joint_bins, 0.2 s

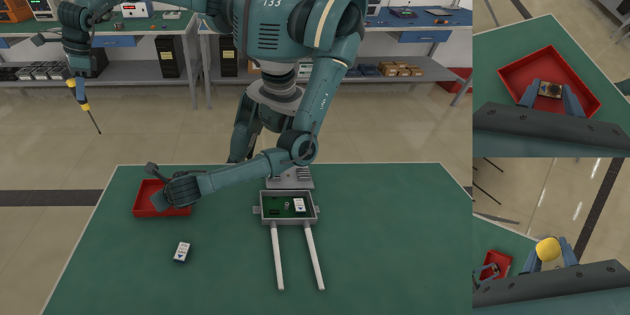R joints 106 52 -108 93 -97 71 -127, 566 -306 246, 35 -7 -93, -19 -98 1, 33. L joints 39 11 -32 61 -110 77 -73, 535 33 30, -1 -70 -71, -100 0 2, 45. Torso joints 442. Base. Camera 687 502 591, -51 -52 -69, -71 70 -1

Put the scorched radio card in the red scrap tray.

128 128 128 128 128 128 128 0 128 128 128 127 128 128 127 138 128 128 128 128
